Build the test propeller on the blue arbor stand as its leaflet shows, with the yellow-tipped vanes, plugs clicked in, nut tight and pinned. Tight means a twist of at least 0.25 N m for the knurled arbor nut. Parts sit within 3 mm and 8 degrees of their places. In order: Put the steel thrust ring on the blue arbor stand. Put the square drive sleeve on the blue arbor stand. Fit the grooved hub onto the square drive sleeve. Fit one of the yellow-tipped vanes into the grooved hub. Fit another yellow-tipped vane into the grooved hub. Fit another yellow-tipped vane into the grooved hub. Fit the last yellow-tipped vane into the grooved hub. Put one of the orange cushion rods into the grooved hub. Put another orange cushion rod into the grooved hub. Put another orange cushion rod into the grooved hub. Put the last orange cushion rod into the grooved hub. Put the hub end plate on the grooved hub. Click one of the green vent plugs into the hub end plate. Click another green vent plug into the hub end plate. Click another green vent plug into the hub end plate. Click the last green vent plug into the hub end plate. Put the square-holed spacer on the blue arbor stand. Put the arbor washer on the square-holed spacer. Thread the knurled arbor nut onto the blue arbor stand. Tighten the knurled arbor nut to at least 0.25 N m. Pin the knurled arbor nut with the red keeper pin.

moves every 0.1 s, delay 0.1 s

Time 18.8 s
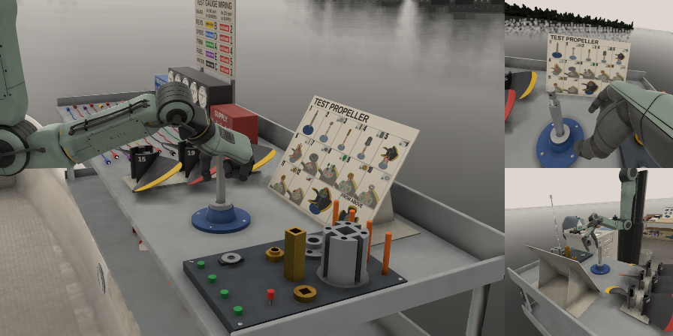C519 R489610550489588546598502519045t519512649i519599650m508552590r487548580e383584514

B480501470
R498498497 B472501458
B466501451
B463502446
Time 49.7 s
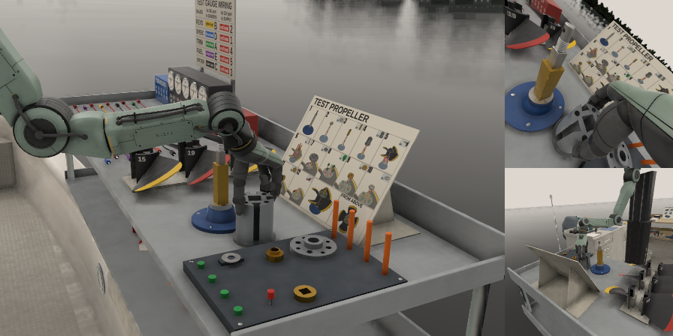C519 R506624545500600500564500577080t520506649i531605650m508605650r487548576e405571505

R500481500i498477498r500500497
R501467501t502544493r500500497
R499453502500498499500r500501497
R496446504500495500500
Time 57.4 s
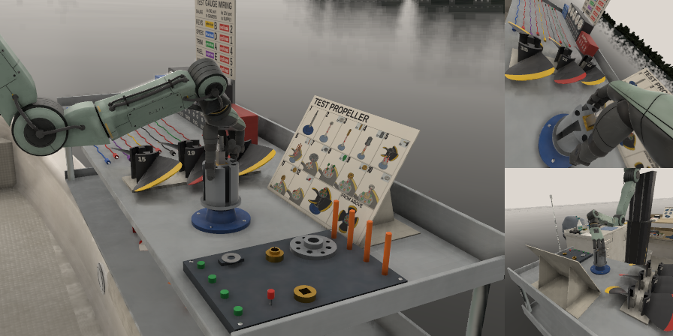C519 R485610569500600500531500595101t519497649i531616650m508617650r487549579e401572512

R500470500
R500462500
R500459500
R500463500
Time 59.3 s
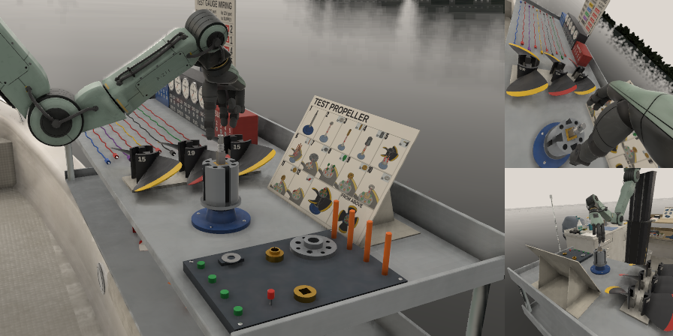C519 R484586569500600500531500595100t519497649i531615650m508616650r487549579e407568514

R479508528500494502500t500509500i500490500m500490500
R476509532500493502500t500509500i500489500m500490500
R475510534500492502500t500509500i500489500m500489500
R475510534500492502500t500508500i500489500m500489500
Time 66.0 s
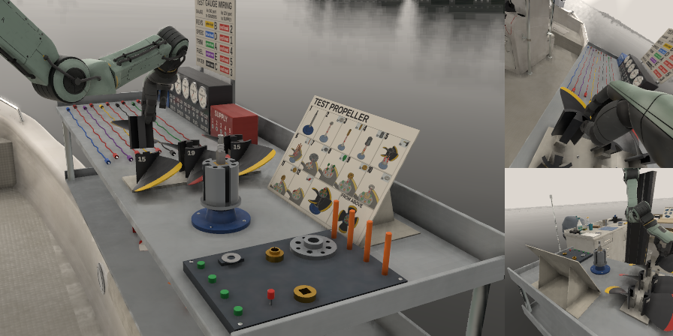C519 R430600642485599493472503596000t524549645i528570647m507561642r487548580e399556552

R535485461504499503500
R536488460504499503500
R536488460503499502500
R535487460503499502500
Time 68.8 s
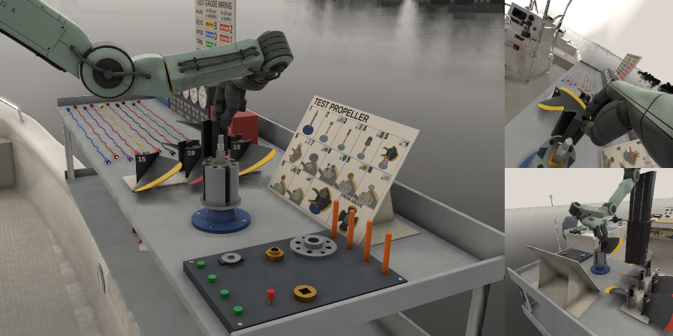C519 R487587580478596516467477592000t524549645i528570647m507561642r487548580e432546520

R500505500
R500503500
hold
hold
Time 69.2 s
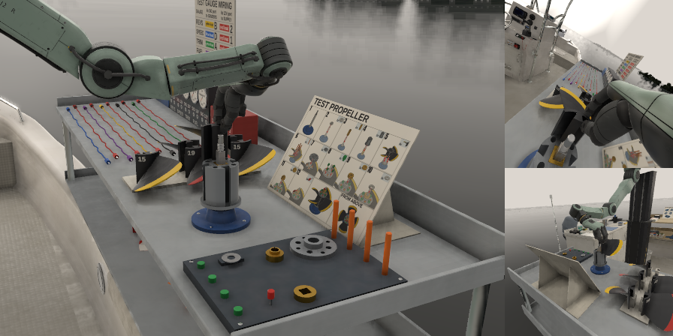C519 R487590581478596516467477592000t524549645i528570647m507561642r487548580e432546520

hold
hold
R500504499
R500510499
R500516500
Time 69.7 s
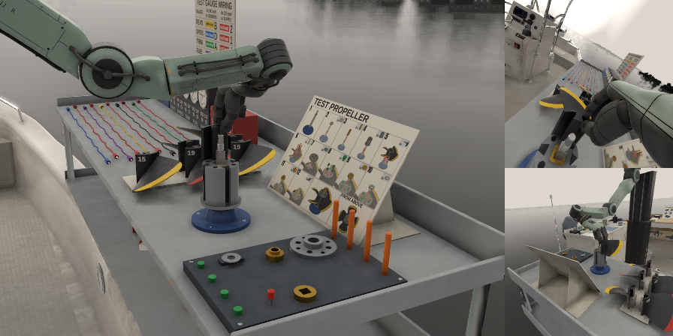C519 R487592580478596516467478592000t524549645i528570647m507561642r487548580e432546520

R500520500
R499522500
R500521500
R500517500
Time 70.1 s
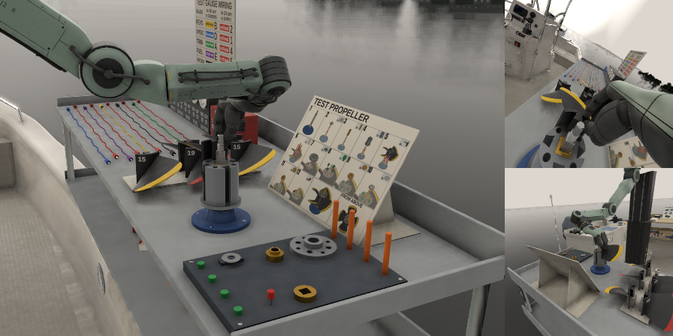C519 R486601580477596515467477592000t524549645i528570647m507561642r487548580e432546520

R500511499
R500505499
hold
hold
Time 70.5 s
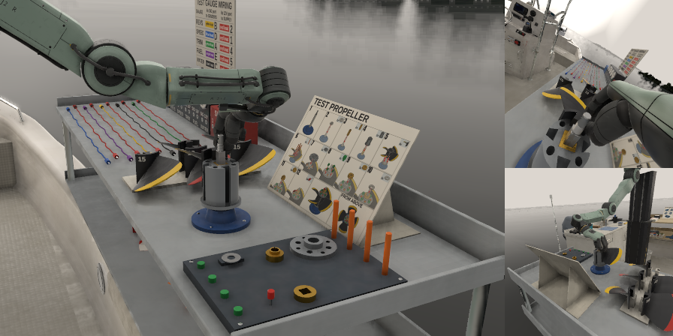C519 R487605580478596516467477592000t524549645i528570647m507561642r487548580e433545520

Rt494490500i500508500m501513505
Rt493481500i499508499
Rt493480500i499508499m501515506
R500500500t496478501i499508499m501510503
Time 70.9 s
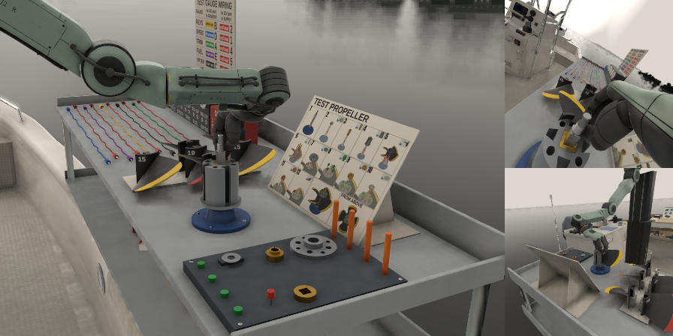C519 R487605580478596516467477592015t520540644i528576647m508572646r487548580e433545520

Rt499485502i501503500m500502500
Rt502492504i501500500m499497499
Rt504500506
Rt506507505i500498500m500497499
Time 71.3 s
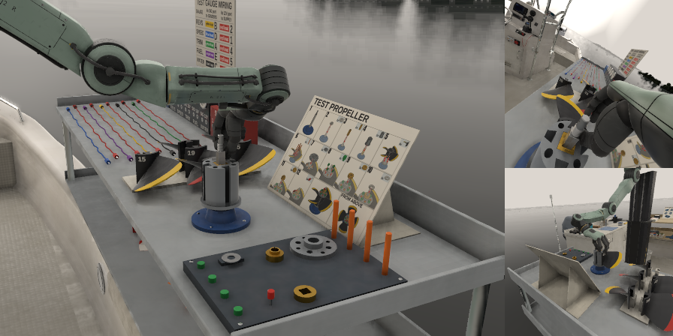C519 R487604581478596516467477592026t520532646i528580646m508575647r487548580e433544521

Rt508514501
Rt510520496
Rt509511495
Rt506494498
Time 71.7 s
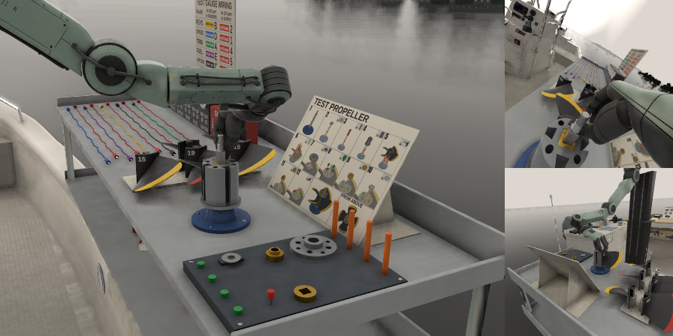C519 R487605580478596516467477592009t524548647i528579646m508573646r487548580e433544520

Rt500484500i500499501m499500501
R499499499t492482502i500498502m499500502
R499495499t490479502
R500488499t491481502
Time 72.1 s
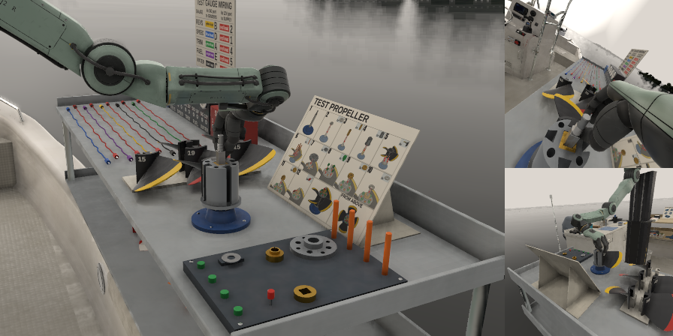C519 R486605580478596516467477592020t524536646i528578648m507574648r487548580e433544521

R500476500t494488502
R500466500t498503501i499499501m499500501
R499462500t499510500
R500464500t500510500i499498501
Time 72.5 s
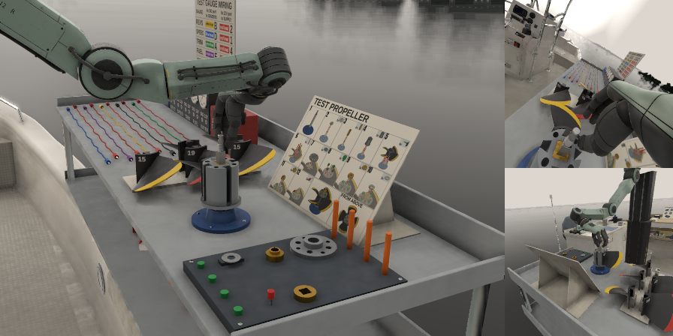C519 R486593580478596516467477592032t516525648i528577649m506574649r487548580e432546520

R500472500
R500483500
R500492501m499500501
hold
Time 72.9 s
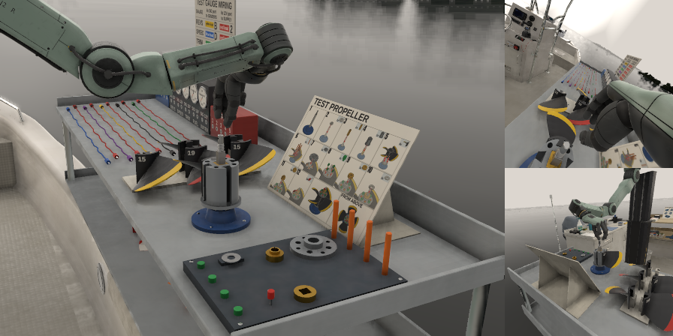C519 R486583580478596516467477592023t516532648i527575650m506574649r487548580e432546520

hold
hold
hold
B499500495
B497500485
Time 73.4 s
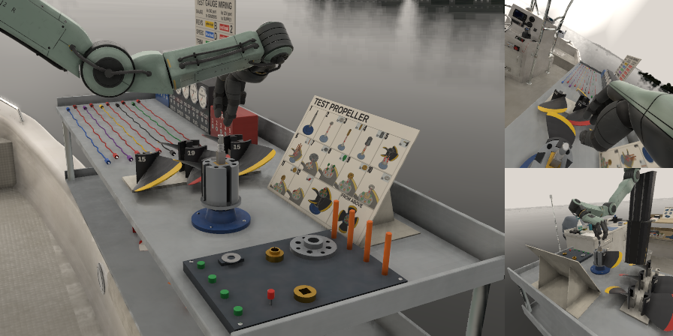C519 R486582580477596516467477592023t516532648i527575650m505574650r487548580e433545520

B495500473
R500499497 B493500463
B492500454
B491500447
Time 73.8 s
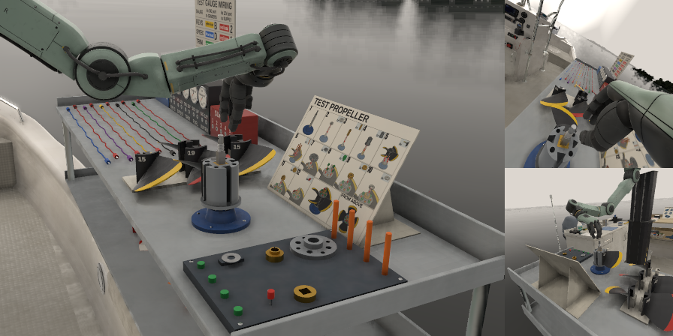C519 R491582566479596517475478594023t516532648i527575650m505574650r487548580e433545513

B489501442
R500500500 B488501438
B488501436
B488501436
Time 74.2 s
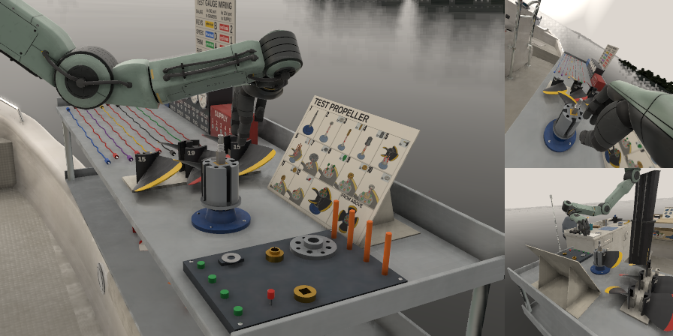C519 R497582537482596521492477597023t516532648i527575650m505574650r487548580e430545496

B488501438
B489501442
B491501448
B492501456
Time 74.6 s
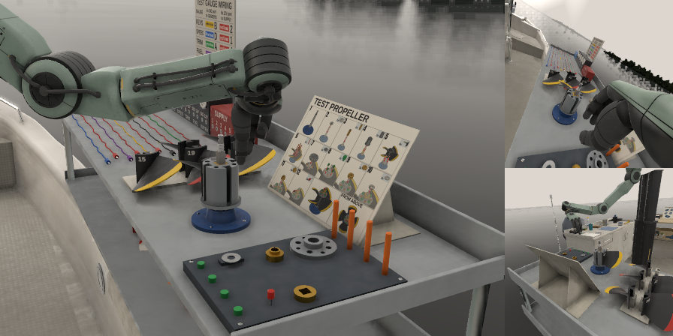C519 R498582507486596524510477597023t516532648i527575650m505574650r487548580e424545478

B493500465
B495500476
R500500502 B497500486
R501501503
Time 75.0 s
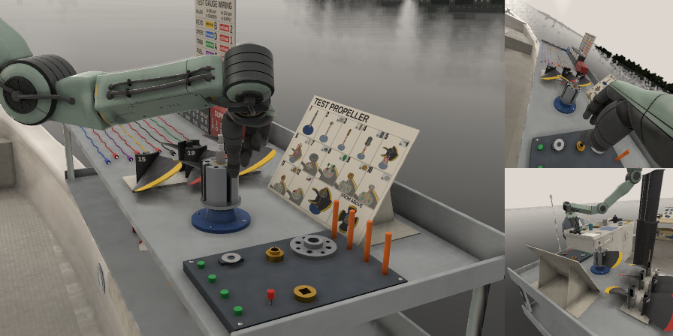C519 R496582491489596525519477595023t516532648i527575650m505574650r487548580e419545468

R501501502
hold
hold
hold
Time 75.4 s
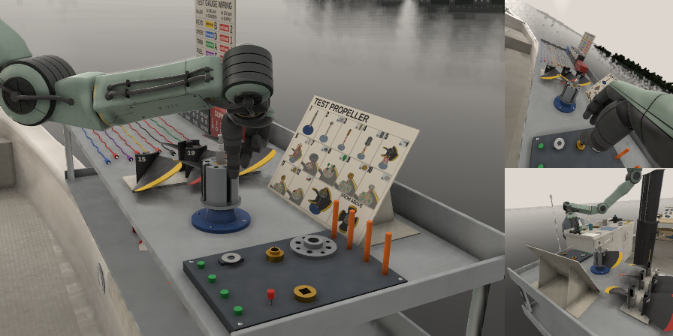C519 R496582491489596525519477595023t516532648i527575650m505574650r487548580e419545467

Rt503502500i500501500m500507499r500495501 B500500500
Rm501510499r499500508
Rm501514502r499502510
Rm501518504r499502510
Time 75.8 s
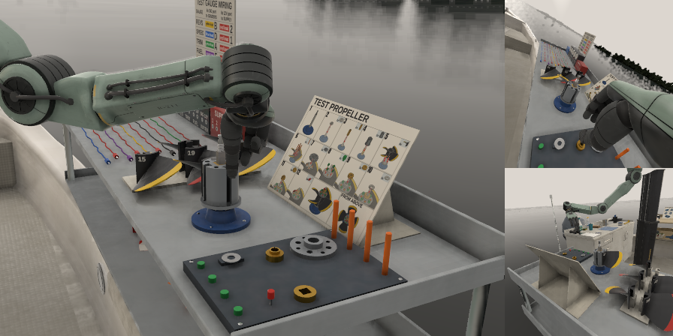C519 R496582491489596525519477595026t519534648i527576650m506581649r486546585e419545467

Rm500518503r499504510
Rm500519502r499504510
Rm500519501r500505510
Rm500519499r500506510
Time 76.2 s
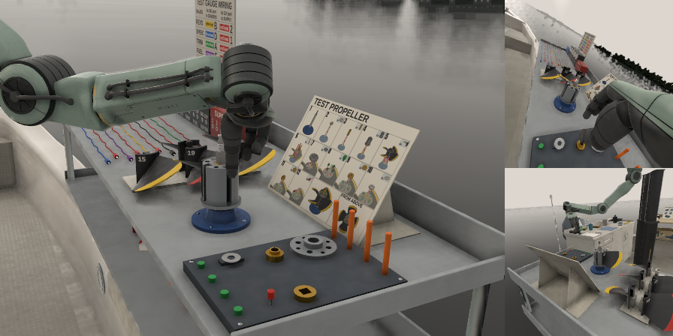C519 R496582491489596525519477595037t519534648i527576650m506604654r485551598e419545467

Rm500519498r500506509
Rm500519497r499505508
Rm500519496r499502506
Rm500519494r499501505
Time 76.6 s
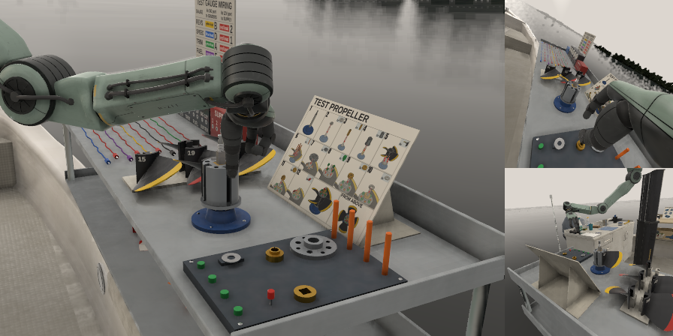C519 R496582491489596525519477595049t519534648i527576650m506629651r485558610e419545467

Rm499512496r502492500
Rm500518492r500501505
Rm500518491r499502506
Rm500518490r499506508
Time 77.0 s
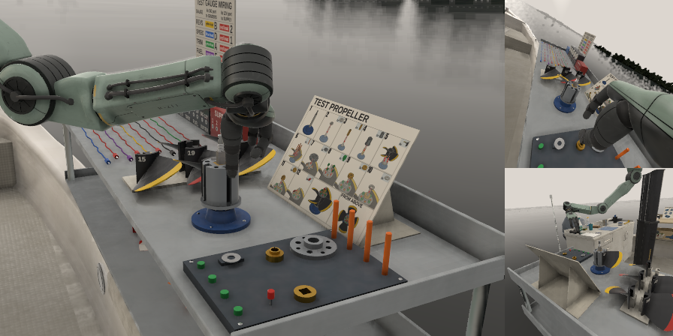C519 R496582491489596525519477595060t519534648i527576650m505651644r485555614e419545467

Rm500516489r500503506
Rm500512492r500502505
Rm500509494r500502505
Rm500506496r500502505
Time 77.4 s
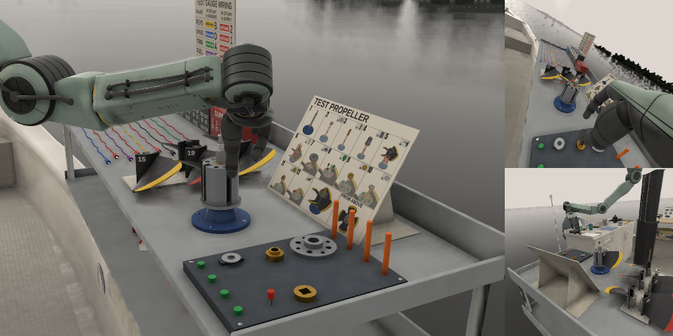C519 R496582491489596525519477595070t519534648i527576650m505671631r485560623e419545467

Rm500505497r500502505
Rm500505497r500502505
Rm500504497r500503505
Rm500505496r500503505
Rm500505496r500503505
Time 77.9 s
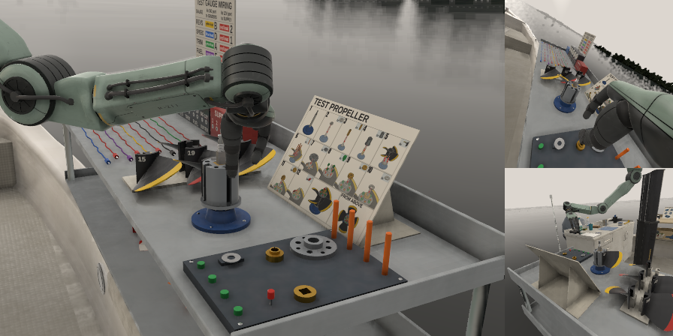C519 R496582491489596525519477595074t520534648i527576650m505678627r485563630e419545467

Rm500504496r500496502
Rr500504504
Rr500505505
Rr500507505
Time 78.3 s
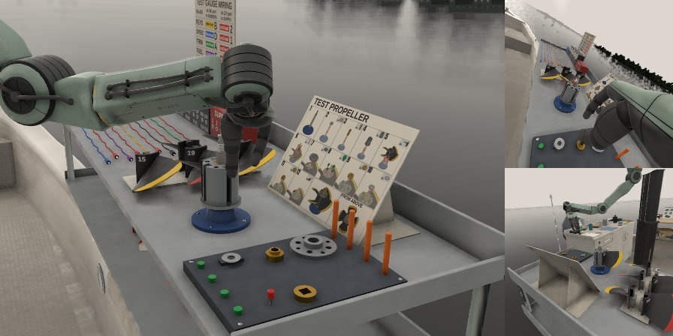C519 R496582491489596525519477595076t520534648i527576650m505683622r484564635e419545467

Rr500505504
Rr500505504
Rr499504504
Rr499504504
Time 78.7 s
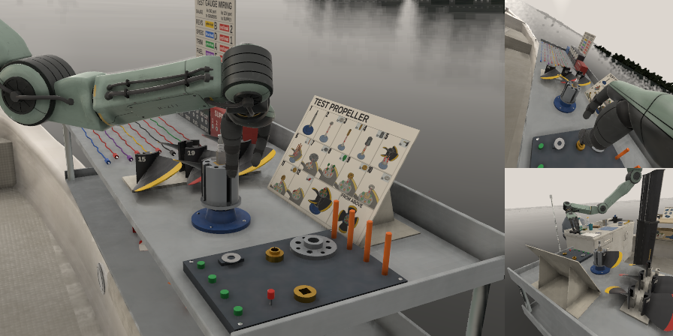C519 R496582491489596525519477595076t520534648i527576650m505684622r484573642e419545467

hold
hold
R497501506500499500500
R493502513499498500500
R488505524499497499500
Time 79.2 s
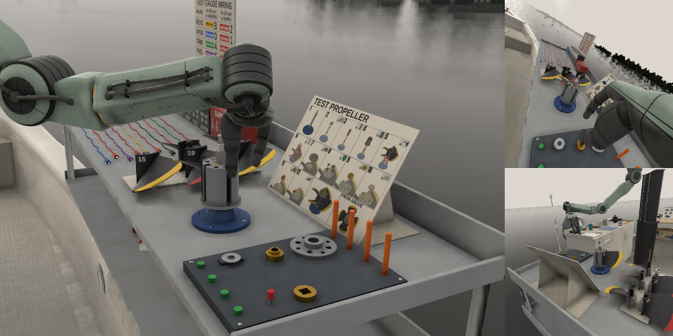C519 R495582491489596525519477596077t519534648i527576650m505684622r483577646e418546468

R482507534499496499500
R478508542498494499500
R477508546498494499500
R476508547499494499500
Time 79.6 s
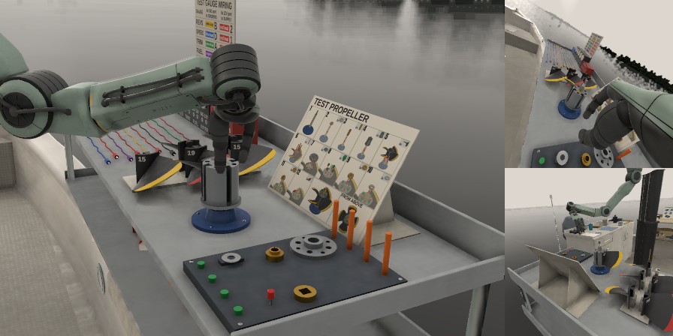C519 R488585505489597522512480597077t519534648i527576650m505684622r483577646e413554476

R476509547499493499500
R476509547498493499500
R476509547498494498500
R476509547499494498500
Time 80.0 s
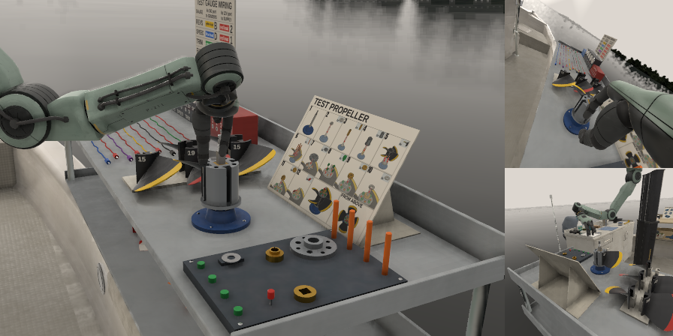C519 R478589526489598517502483598077t519534648i527576650m505684622r483577646e406561486

R476509546499494499500
R476508546499494499500
R475508546499494499500
R476508546499494498500
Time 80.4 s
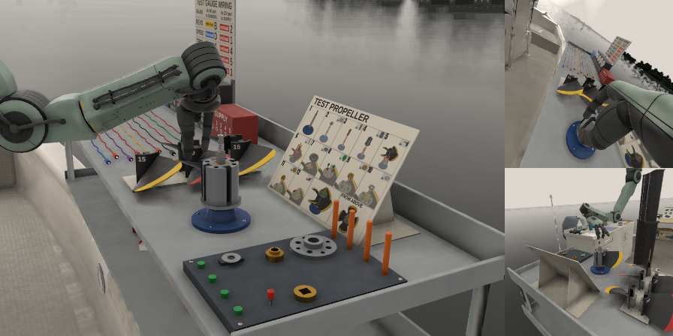C519 R467593546490599514493486599077t519534648i527576650m505684622r483577646e399566496

R476509547499493498500
R476508547499493498500
R476509546499494498500
R476509546500494498500
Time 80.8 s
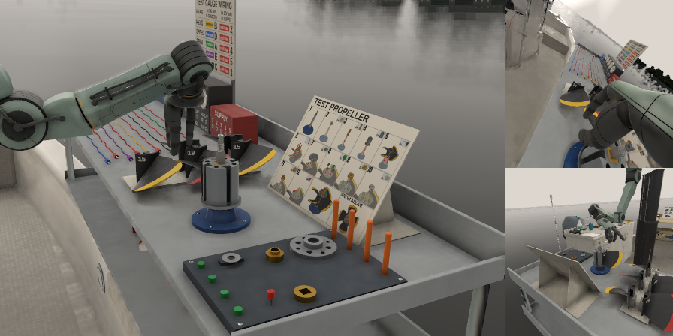C519 R456597567492599510482489598077t519534648i527576650m505684622r483577646e394567505

R475508546499494498500
R476508546499494498500
R476509546500494498500
R476508546500494498500
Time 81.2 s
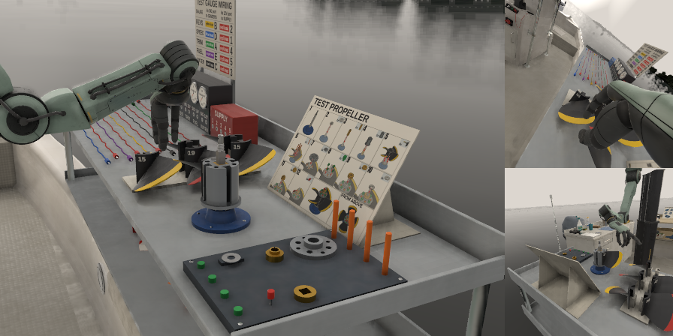C519 R446601587494600507473492596077t519534648i527576650m505684622r483577646e390567514

R476508546499494498500
R476508547499494498500
R476509546500494498500
R478513543500494498500
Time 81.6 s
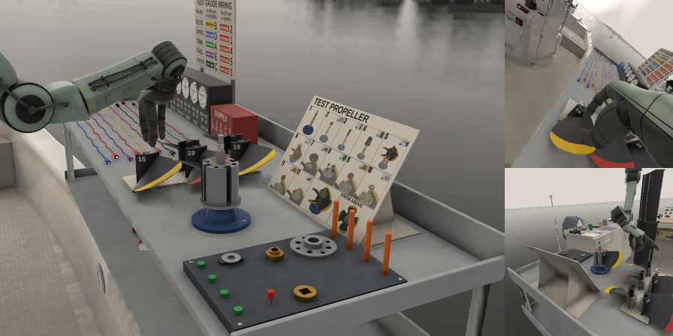C519 R435605608496600504463495593077t519534648i527576650m505684622r483577646e388564525

R481517538500495498500
R488524523
R495528509501499499500
R500524501
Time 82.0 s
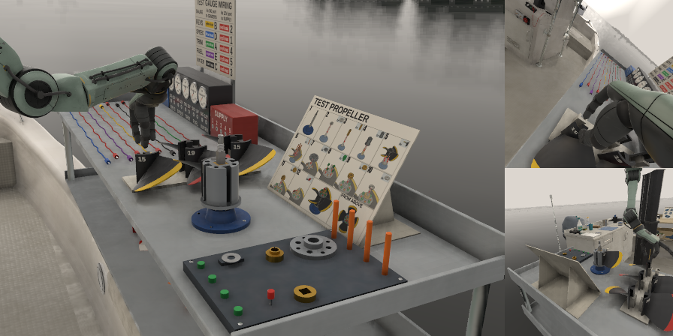C519 R427613624498600502457497590077t519534648i527576650m505684622r483577646e387560535

R501516499
R501511499
R500508499
hold
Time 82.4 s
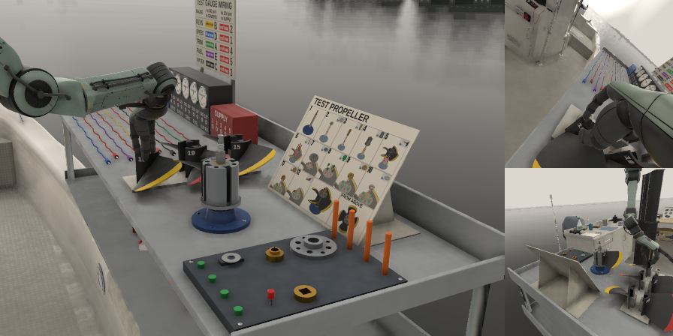C519 R427621624498600503456497590077t519534648i527576650m505684622r483577646e387559535

R500501499
hold
hold
R500500500
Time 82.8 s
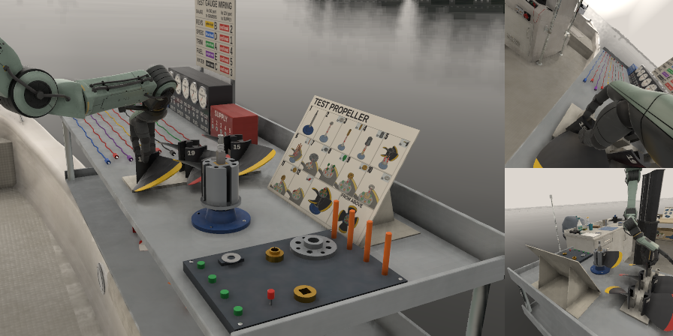C519 R427622624499600503456496590077t519534648i527576650m505684622r483577646e387560535

hold
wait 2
Ri500484495r500496500
Rt502522497i500483494
Rt505536487i500483493
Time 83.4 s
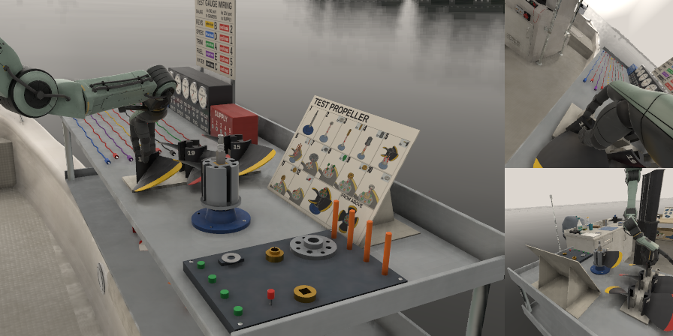C519 R427622624499600503456496590075t519534648i527572649m505684622r483576646e387560535

Rt506536486i499484492
Rt506537482i499484492
Rt505536482r501498499
Rt505536481r501496498
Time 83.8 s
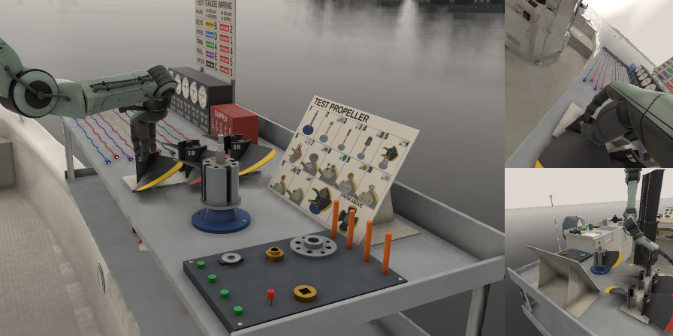C519 R427623624499600503457497590061t521546647i528569647m505684622r483574646e387560534

Rt504534482r501495497
Rt503534482r501493497
R499499501t502534482i499480491r500492497
hold
hold
